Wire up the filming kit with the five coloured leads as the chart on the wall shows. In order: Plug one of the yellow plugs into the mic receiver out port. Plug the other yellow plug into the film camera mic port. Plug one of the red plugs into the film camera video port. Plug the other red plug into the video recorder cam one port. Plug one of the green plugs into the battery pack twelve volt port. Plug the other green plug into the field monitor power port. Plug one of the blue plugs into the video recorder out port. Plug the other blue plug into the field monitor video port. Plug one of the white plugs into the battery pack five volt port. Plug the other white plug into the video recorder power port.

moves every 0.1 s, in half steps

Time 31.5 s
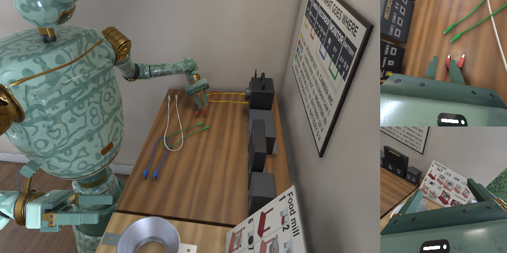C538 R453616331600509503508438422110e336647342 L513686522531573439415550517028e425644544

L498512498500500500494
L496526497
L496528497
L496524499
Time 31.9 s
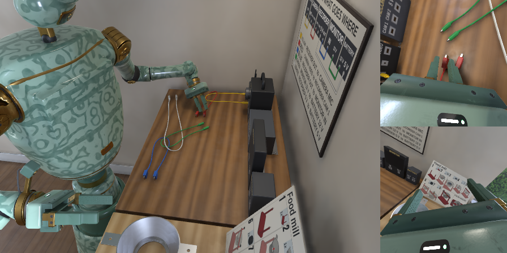C538 R453616331600509503508438422110e336647342 L512691521531573439415550517022e424646542

L488516501
L482508504
L488506503
L498512500
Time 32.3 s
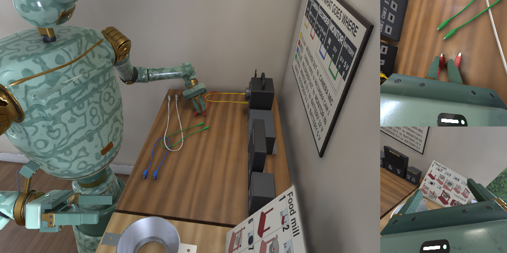C538 R453616331600509503508438422110e336647342 L510693522531572439415551516022e422646541

L502512500
L504510500
L506506499
L510506497
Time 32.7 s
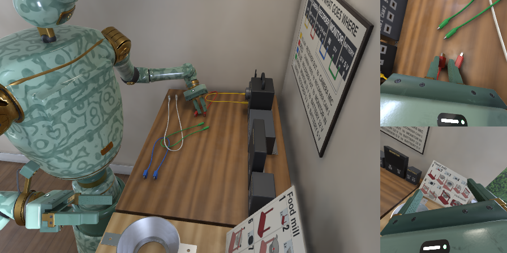C538 R453616331600509503508438422110e336647342 L512693522531572439415551516023e424647541

L514506496
L514508496
L510508499
L506508499501500506500
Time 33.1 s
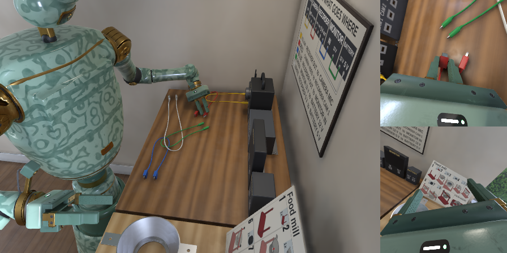C538 R453616331600509503508438422110e336647342 L514695521531573439415550516022e426647540

L506506497505500524500
L507508495507500543500
L508508497511500553500
L506508499511500553500e590454523
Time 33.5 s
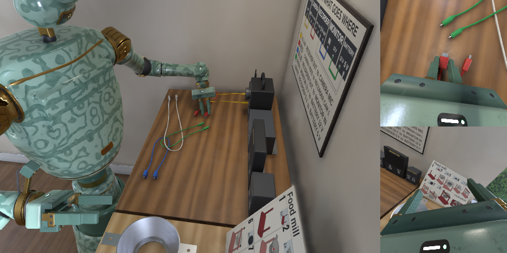C538 R453616331600509503508438422110e336647342 L516696520506582444404520519022e439640547

L504506500507500541500
L502504500506500532490
L500500502504500516490
L500500502502500504480
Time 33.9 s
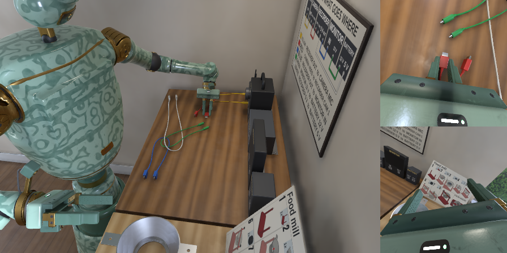C538 R453616331600509503508438422110e336647342 L516697521489584447402500519020e451634548

hold
L500498500
L502492500
L500484500
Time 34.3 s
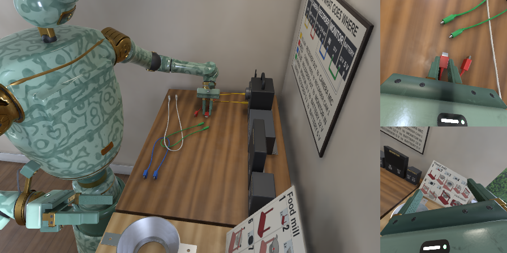C538 R453616332600509503508438422110e336647342 L516696521490584447402500519020e451634548

L500476500
L500474498
L500482498
hold
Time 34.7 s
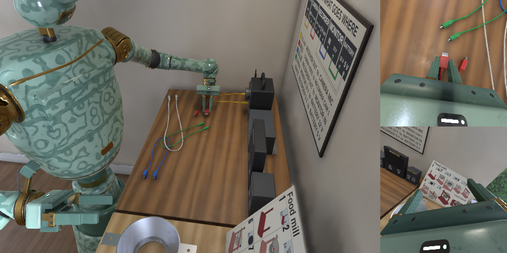C538 R453616331600509503508438422110e336647342 L516692521490584447402500519020e450631550

hold
hold
L502480500500494500500
L506460497500484500500
L509456495498468500500
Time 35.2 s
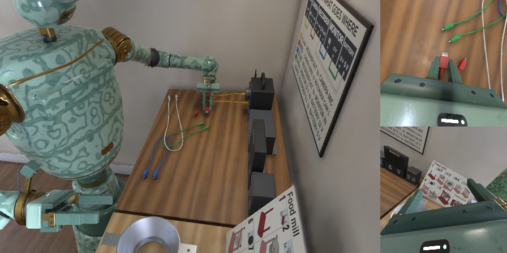C538 R453616332600509503508438422110e336647342 L517688520493584447401500513020e449629552

L515464492498454500500
L521474489498446500500
L525482487500440500500
L529490488500438498500e465522494
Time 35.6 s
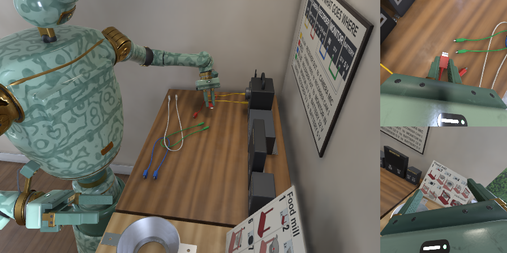C538 R453616332600509503508438422110e336647342 L521682518514584448404500473020e441630554

L531494490500440498500e472524489
L535498488500438500500
L539500487500438500500
L543504489500438498500
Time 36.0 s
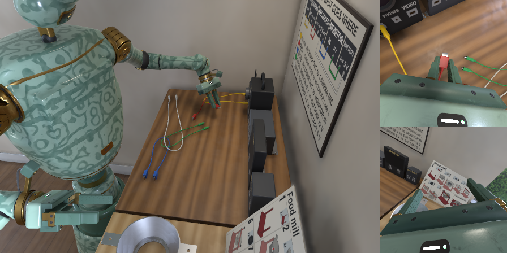C538 R453616332600509503508438422110e336647342 L529681516536584460426500433020e438634552

L549506488500438498500e513528476
L557510487500438500500e530534468
L565514486500442500500e545536460
L567520488500448500500
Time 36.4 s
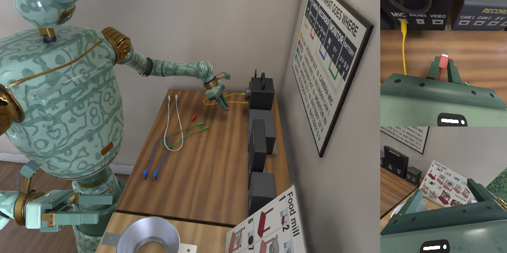C538 R453616332600509503508438422110e336647342 L541683513551584480463500407020e444640545

L561522490502458500500
L545518492502474500500
L530514494
L514510498500498500500
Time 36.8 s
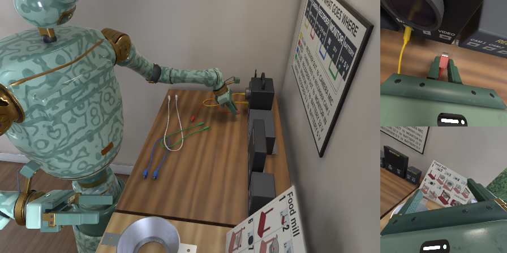C538 R453616331600509503508438422110e337647341 L552687511554584491483501401020e453645538

hold
L502502500
hold
hold
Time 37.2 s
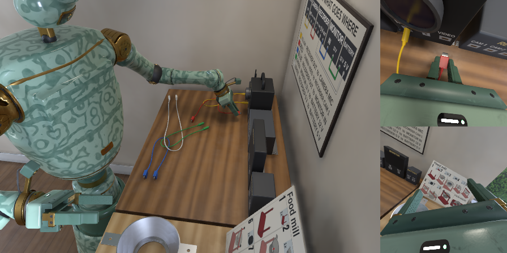C538 R453616331600509503508438422110e336647341 L552688511554584491483501401020e454645537

hold
hold
L512498503
L527496505
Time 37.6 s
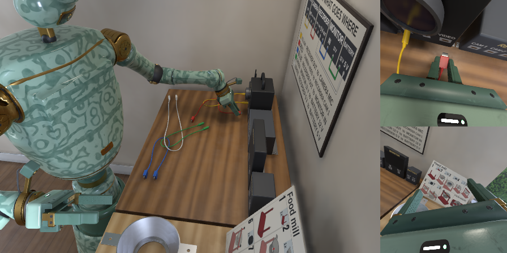C538 R453616331600509503508438422110e337647341 L554688511554584491483501401020e455645537

L531494504500498498500
L525494503
L516498500
L512498499
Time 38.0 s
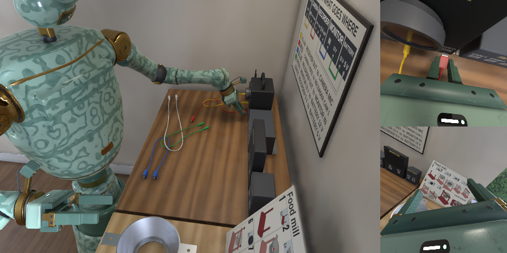C538 R453616332600509503508438422110e337647341 L559687511555583492484501401020e459644535

L508498499
L504500500
L506500499
L508498499
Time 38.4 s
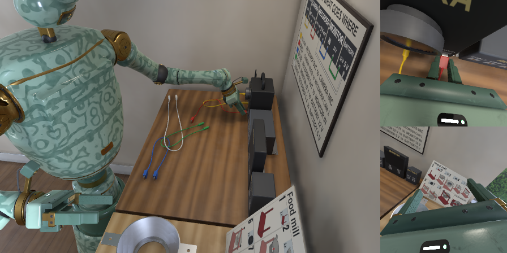C538 R453616332600509503508438422110e337647341 L561687511555583492484501401020e460644534

L510498499
L514500496
R500500500 L520500496
L524500495
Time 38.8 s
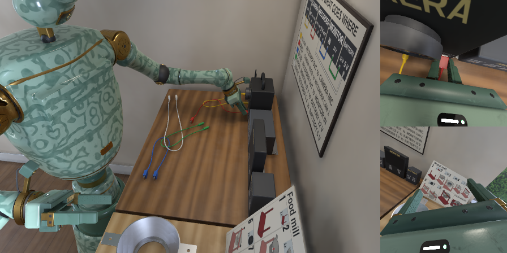C538 R452616332600509503508438422110e337647341 L563687511554584492484501401020e463644532

hold
L514500498
hold
hold
L508500499
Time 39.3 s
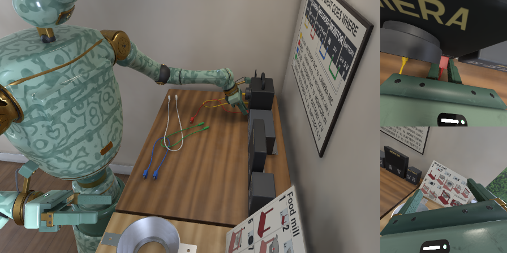C538 R452615332600509503508438422110e336647342 L563687511554584492484501401020e464643532

L502500500
L500500500
L498500498
hold
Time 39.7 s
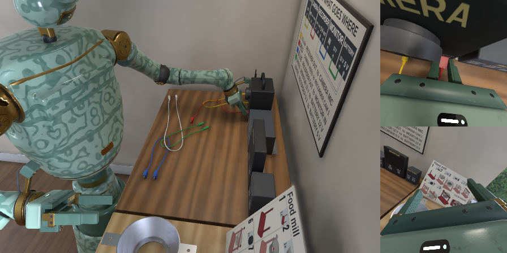C538 R453616331600509503508438422110e336647342 L563687511555583492484501401020e463644533

hold
L500500498500500500510
L500498498500500500509
L496492500
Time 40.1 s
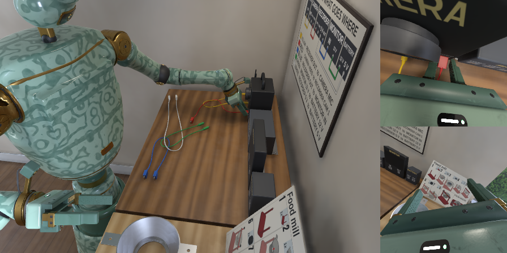C538 R453616331600509503508438422110e336647342 L563687510555583492484501401029e463644532

L492486503
L484476504
L476464503
L468460504
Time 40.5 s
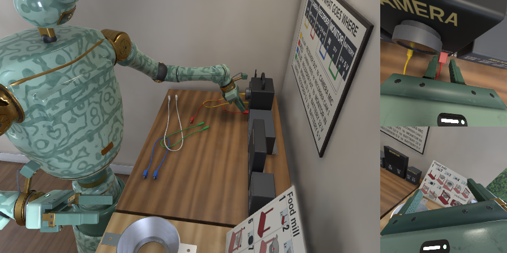C538 R453616331600509503508438422110e336647342 L559681511555583492484501401029e460642536

L463460507
L463468507
L468478506
L482488502
